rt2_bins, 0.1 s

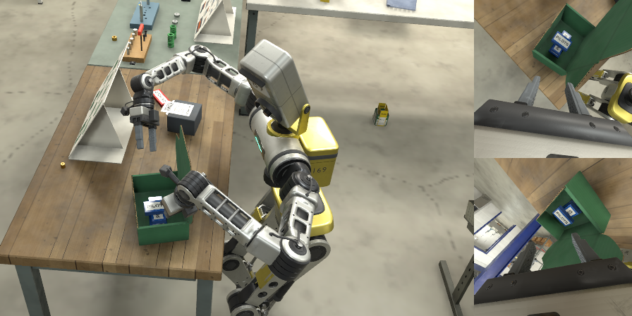R 450 -116 1057, 3 74 -67, -53 -56 -64, 72. L 397 204 1085, 12 -49 -86, -93 -36 8, 50. Base. Camera 547 1280 2199, -21 -73 -65, -97 22 7

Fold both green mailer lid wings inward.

0 124 119 136 134 104 152 101 115 129 133 121 119 104 135 128 128 128
